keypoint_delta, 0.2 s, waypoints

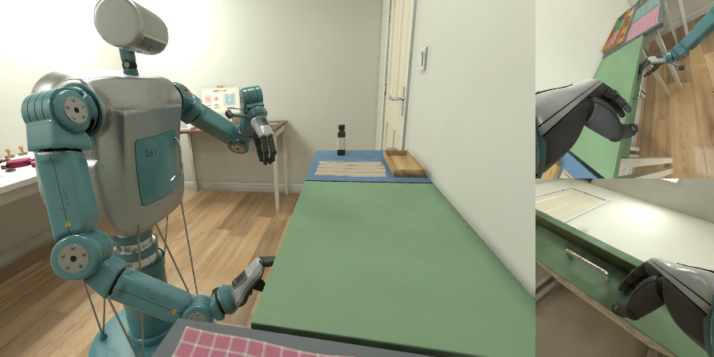R 24 442 601, 92 31 23, 30 -95 8, 26, tips 15 26 124, 21 67 125, 4 67 125. L -25 230 927, 0 100 0, -44 0 90, 25, tips 15 -27 124, 21 -67 125, 4 -67 125. Base. Camera 1132, -2 30 95, 100 6 0

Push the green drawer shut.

R506498500498506498501498499t500501500m500507502 L501501500t500500500i500500500m500500500 B500500500
